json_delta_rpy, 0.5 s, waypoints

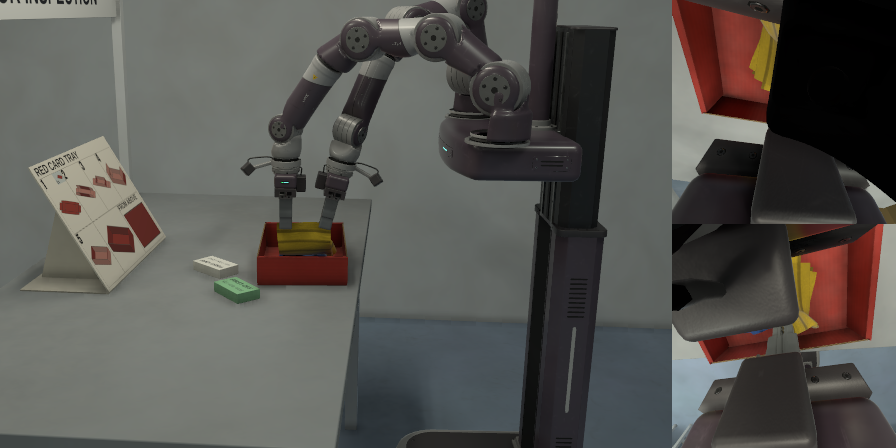R 414 5 100, 24 0 -97, 4 -100 1, 3. L 506 9 99, 1 -1 -100, -6 100 -1, 2. Base. Camera 352 1793 580, 2 -97 -26, -100 -2 1

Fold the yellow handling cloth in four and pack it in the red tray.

{"right": {"position": {"x": -0.2, "y": 9.2, "z": -3.5}, "grip": 0.04}, "left": {"position": {"x": -0.6, "y": 9.6, "z": -4.0}, "grip": 0.04}, "base": {"forward": 0.1, "left": 0.1, "turn_left": 0.0}}
